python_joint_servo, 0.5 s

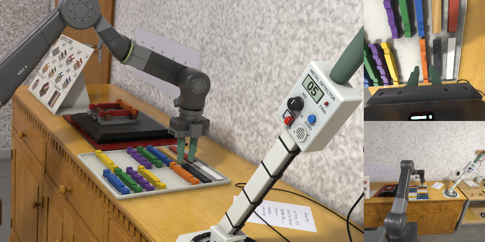R joints 10 53 58 0 69 -102, 673 -174 65, 0 1 -100, 100 2 0, 26. Torso joints 443. Base. Camera -40 -1327 559, 49 83 -27, 87 -48 10
arm.servo_j([0.175, 0.921, 1.009, 0.007, 1.211, -1.772])
arm.gripper.move(0.026)
torso.move(0.443)
base.move(0.000, 0.000, 0.000)

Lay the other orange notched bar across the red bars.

arm.servo_j([0.175, 0.929, 1.019, 0.003, 1.190, -1.769])
